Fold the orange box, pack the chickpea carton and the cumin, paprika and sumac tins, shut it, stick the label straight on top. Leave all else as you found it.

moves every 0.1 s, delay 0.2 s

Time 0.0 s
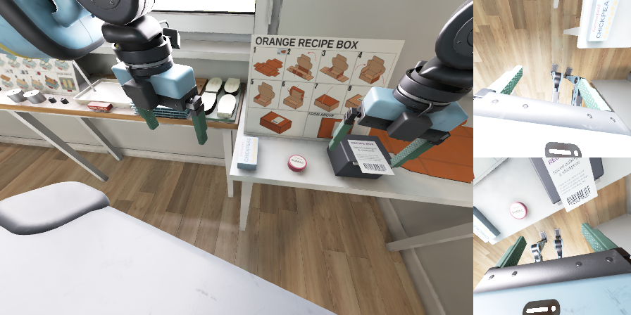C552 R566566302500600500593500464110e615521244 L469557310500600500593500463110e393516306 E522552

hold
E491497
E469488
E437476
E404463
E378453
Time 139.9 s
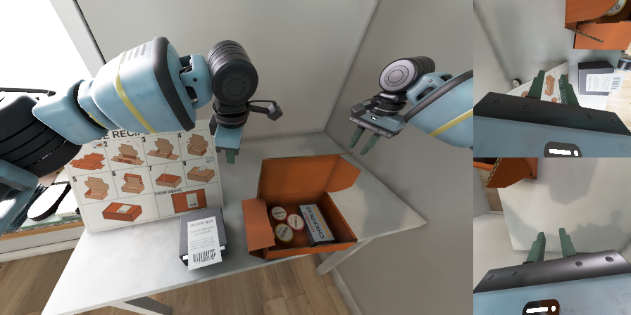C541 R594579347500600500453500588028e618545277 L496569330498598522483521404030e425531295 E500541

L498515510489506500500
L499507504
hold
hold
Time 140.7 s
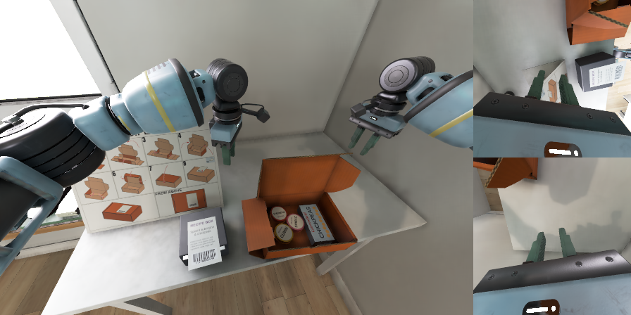C541 R594579347500600500453500588028e618546277 L494578336500600500472500404030e429537296 E500541

R504520453504507505500 L501510447507493500500e483503497
R504521454504508505500 L501512448506492500500e489504498
R504521455503508505500 L503512449506492500500e499504500
R499524457503508505500 L514514455506491502500e517503504
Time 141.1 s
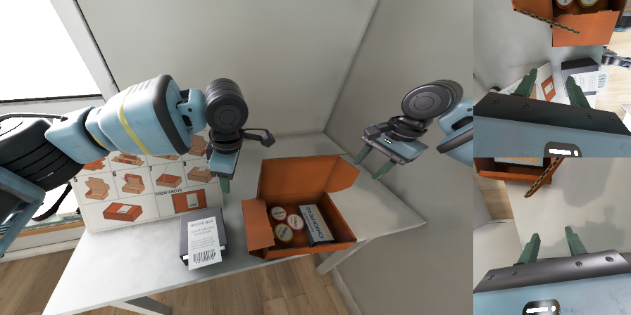C541 R596586332495600505461494592050e633550260 L494582319499600509481509402058e420539295 E500541

R492528460503509505500 L526517463505491504500e538501506
R483532470501511507500 L538517476504491505500e555493504
R473535480499512508500 L545519488502492506500e563488500
R470534488499510507500 L545520502500493507500e559497497
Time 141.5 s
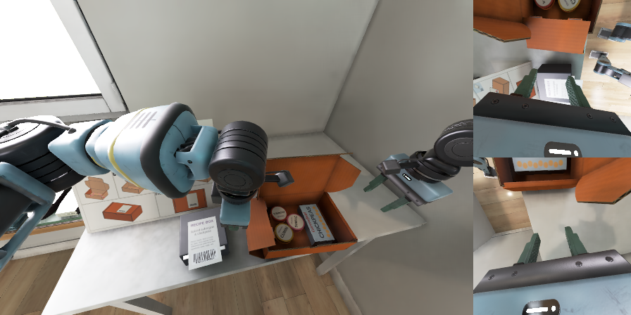C541 R595597311489599512475485596050e642550239 L500588297495598520495520402058e427540297 E500541

R472530492499507505500 L542521514498493507500e554509494
R478524496499504503500 L534523523496495506500e546512492
R482520498 L525526527495496505500e534516492
R490513499 L510533522496498503500e518519495
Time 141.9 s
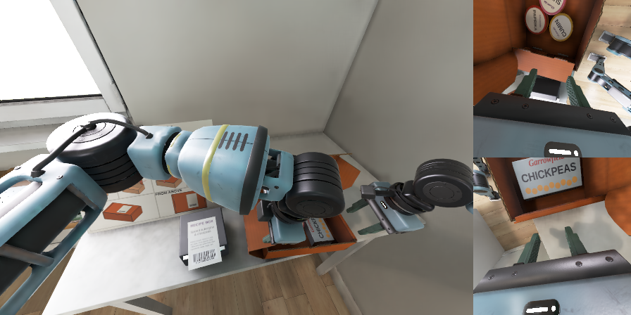C541 R583612304481597513492485598050e643553237 L519597297482597519504520402058e453539295 E500541

L496539513
L491537507
L492533504
L500520503
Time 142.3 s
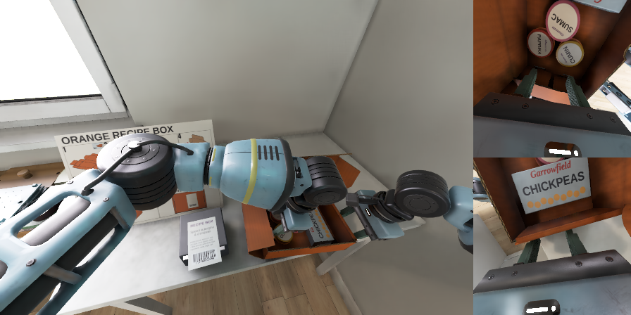C542 R578618303480597513493485599050e641556239 L525609305476596513507515401058e462547293 E500541

L509507502
L512500502
L511498501
L505493500
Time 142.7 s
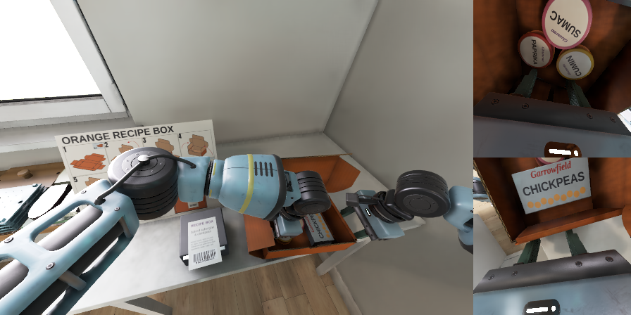C541 R578618303480597513493485599050e642556239 L524621307476596513507515401058e463553293 E500541

L500486498500499499500
L499471495501494496500
R499500500 L502459492501488493503e487479505
L501463490500484491500e486481505
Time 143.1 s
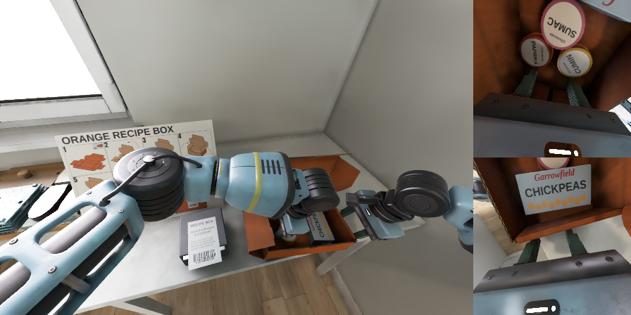C541 R578618303480597513493485599050e641556239 L527618307477596513507515401058e464552292 E500541

L499474489500484490500
L497483489500484490500
L497488488500484491500
L497491488501484491500
